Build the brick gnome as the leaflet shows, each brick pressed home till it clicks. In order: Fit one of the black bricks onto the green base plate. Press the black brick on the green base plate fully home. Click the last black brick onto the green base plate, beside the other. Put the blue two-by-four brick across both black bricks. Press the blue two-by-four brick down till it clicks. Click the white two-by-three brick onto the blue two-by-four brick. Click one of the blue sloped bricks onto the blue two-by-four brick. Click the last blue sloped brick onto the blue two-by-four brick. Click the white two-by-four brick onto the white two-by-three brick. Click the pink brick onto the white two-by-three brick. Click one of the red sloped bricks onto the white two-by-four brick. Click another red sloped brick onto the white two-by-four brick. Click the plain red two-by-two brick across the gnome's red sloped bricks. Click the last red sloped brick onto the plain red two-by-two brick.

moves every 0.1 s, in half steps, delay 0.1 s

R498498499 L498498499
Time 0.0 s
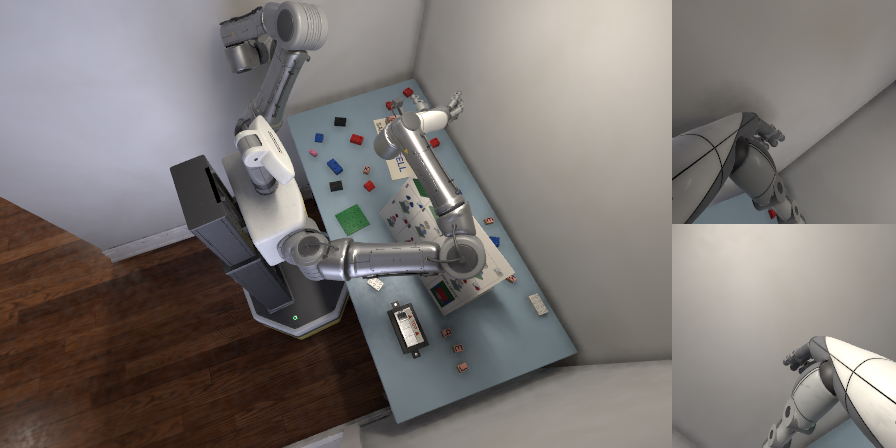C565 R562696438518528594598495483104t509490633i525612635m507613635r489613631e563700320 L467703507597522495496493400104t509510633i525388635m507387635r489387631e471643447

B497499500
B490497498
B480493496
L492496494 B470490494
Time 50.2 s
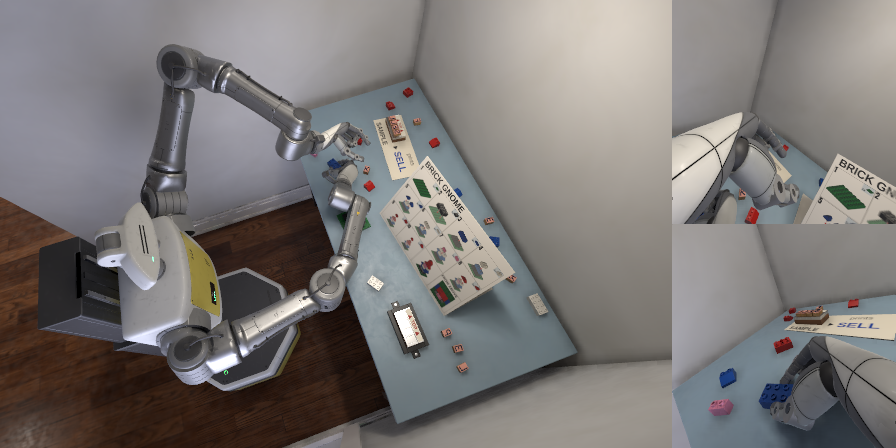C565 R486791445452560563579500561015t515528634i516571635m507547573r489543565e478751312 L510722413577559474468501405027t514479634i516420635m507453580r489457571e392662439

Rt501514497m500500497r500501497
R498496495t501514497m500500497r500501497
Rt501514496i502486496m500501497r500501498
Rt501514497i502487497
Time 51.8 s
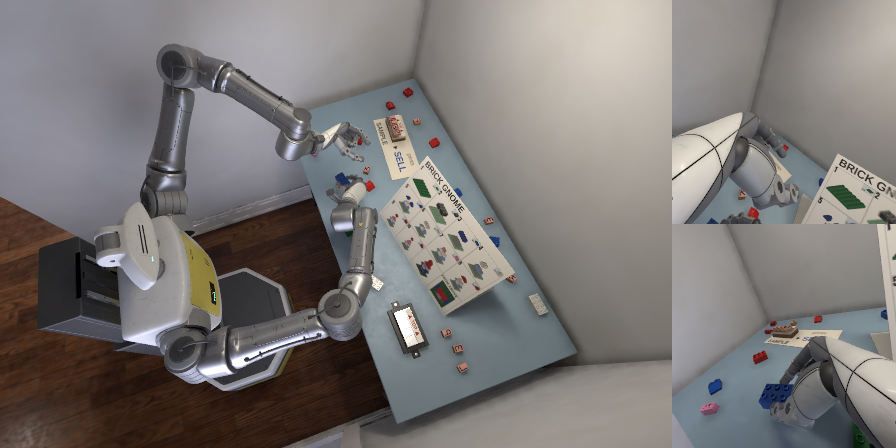C565 R495778415459560569586499551015t515528634i516571636m507548568r489547560e491722285 L509722414577559474468501405027t514479634i516420635m507453580r489457571e392661439

R522494386497510501500t501511497i502489497
R522494386497510501500t501509498i501490498
R523496391497510501500t501509498i501491498
R521500396499510502500t501511497i501489497
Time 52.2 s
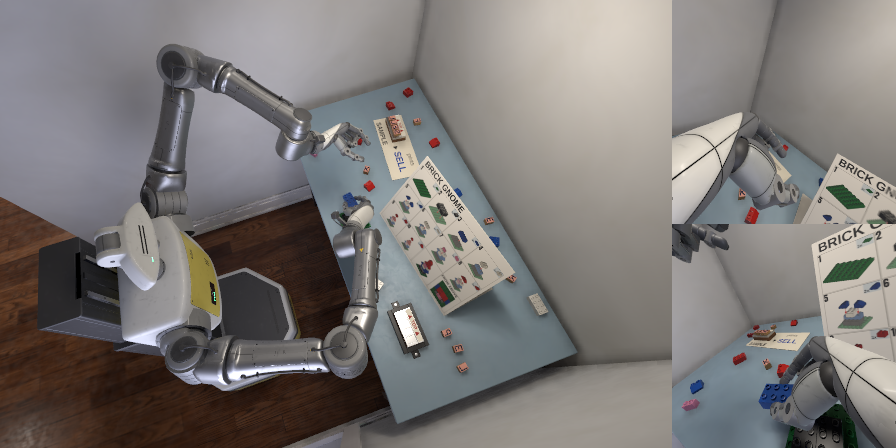C565 R501777393465560572590500544016t515528634i516571636m507548568r489547560e492723263 L510722413577559474468501405027t514479634i516420635m507453580r489457571e392661439

R512510423499508502500t501510498
R501524464t501509498i502490497
R495526496500502500500t501511497i502489497
R494518504t501513497i502488497
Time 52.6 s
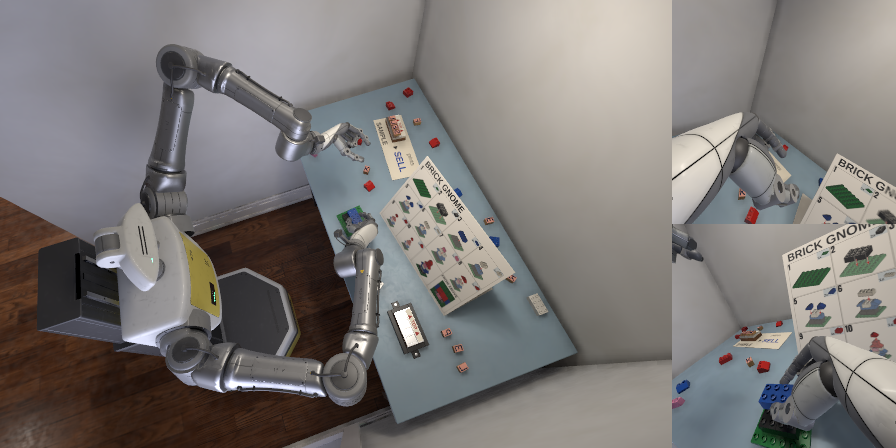C565 R503780384467560573591501541016t515528634i517571635m507548568r489547560e492727254 L510722413577559474468501405027t514479634i516420635m507453580r489457571e392661439

Rt502516496i502486496
Rt502517496i502484496
R498498499t502517496
Rt502517496i502484495
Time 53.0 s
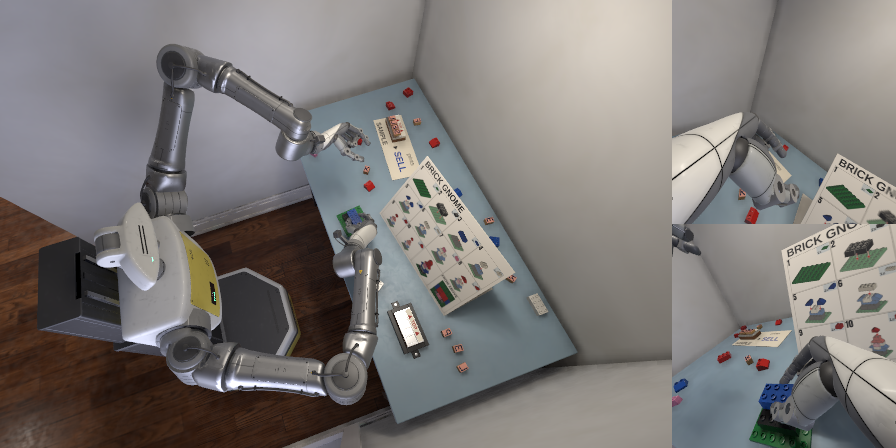C565 R503781384467560573592501540015t515529634i516571636m507548568r489547560e492729254 L510722413577559474468501405027t514479634i516420635m507453580r489457571e392661439

Rt501515496i502485495
Rt501512497i502487496
R496498499t501511497i502489497
R496500500t501512497i502488497
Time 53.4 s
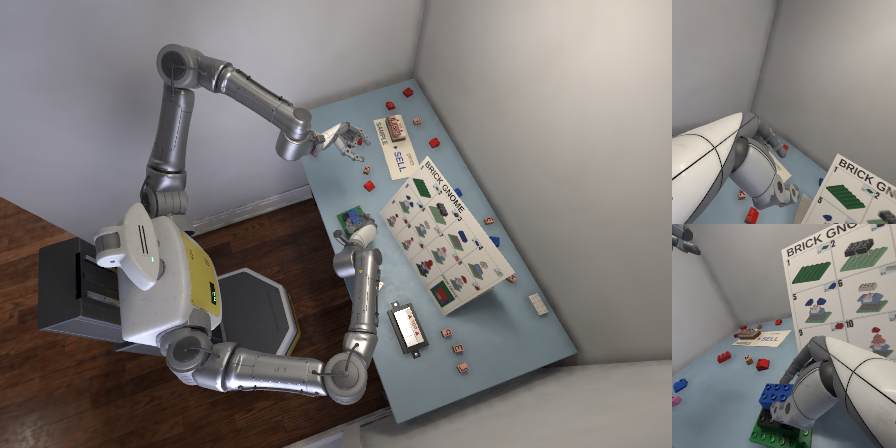C565 R503781384467560573592501540015t515528634i517571635m507548568r489547560e492729254 L510722413577559474468501405027t514479634i516420635m507453580r489457571e392661439

Rt501514497i501486497
Rt502516496i502485496
Rt502516496
Rt501514497i502486496
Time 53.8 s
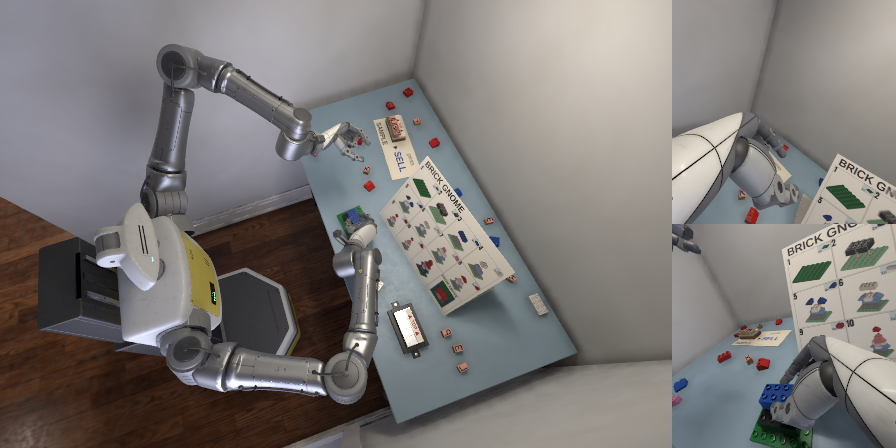C565 R503781384467560573592501540015t515529634i517571636m507548568r489547560e492729254 L510722413577559474468501405027t514479634i516420635m507453580r489457571e392661439

Rt501511498i501488497
R492500503499500497500t501511498i501489497
R488502508t501510498i501490498
R490504509501500498500t501509498i501491498
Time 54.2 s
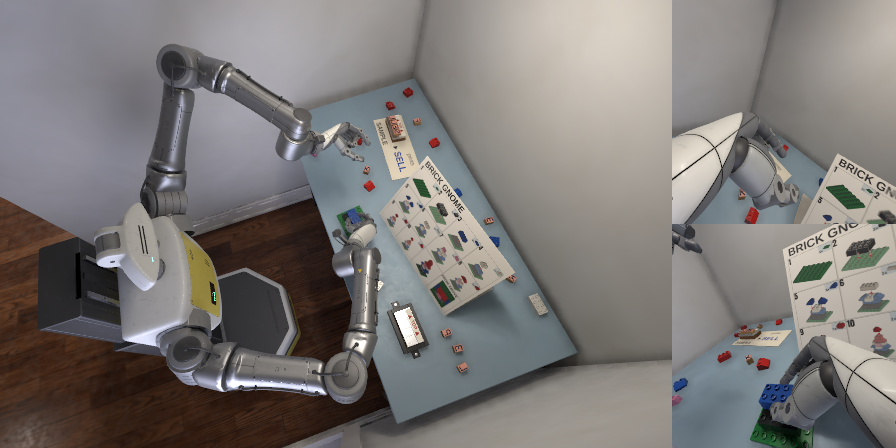C565 R502782385468561573592500540016t515528634i516571636m507548568r489547560e492730255 L510722413577559474468501405027t514479634i516420635m507453580r489457571e392661439

R496508505t501508498i501492498
R499506502t501507498i501493498m500500501r500499501
R499504502t501506499m500500502r500499502
R499502502t501508498i501492498
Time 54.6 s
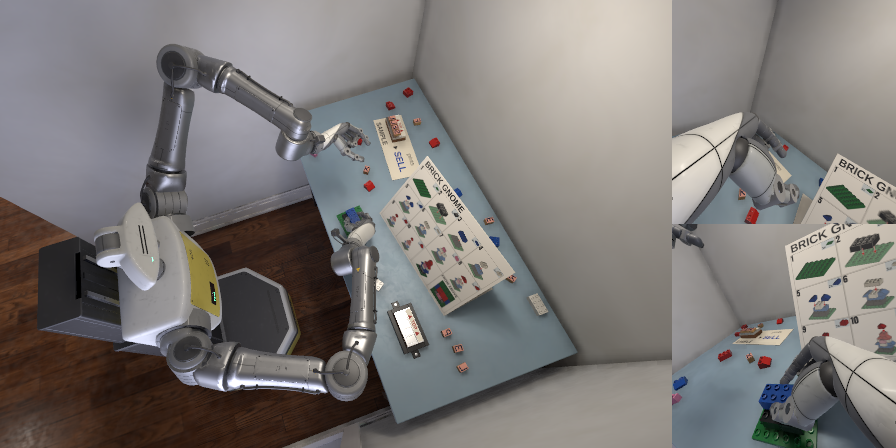C565 R502783386468560573592500540016t515528634i516571636m507548569r489546561e492732255 L510722413577559474468501405027t514479634i516420635m507453580r489457571e392661439

Rt501512497i502488497
R498502499t501515496i502486496m500500499r500500499
Rt502519495i503482494
Rt503530490i505471489
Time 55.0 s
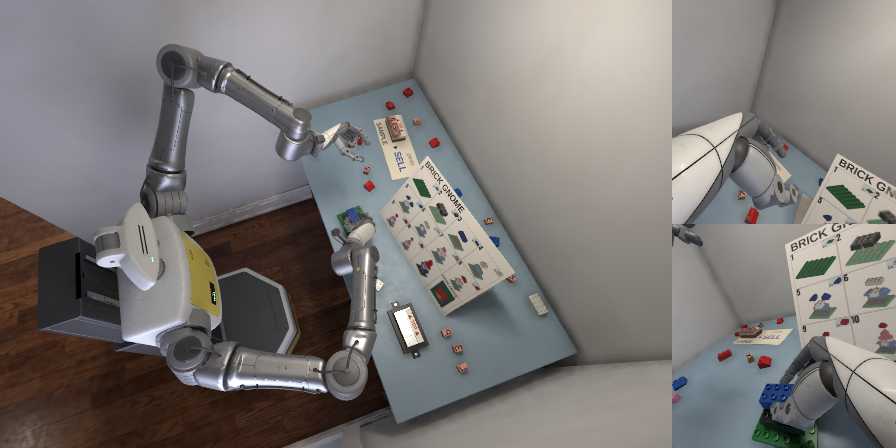C565 R502784386468560573592499540015t515528634i516571635m507548569r489546561e492732256 L510722413577559474468501405027t514479634i516420635m507453580r489457571e392661439

Rt504536486i506465485
R498502499t504536486
R498504499t504536486m500501499r499501499
R496508499t504536486i505465484
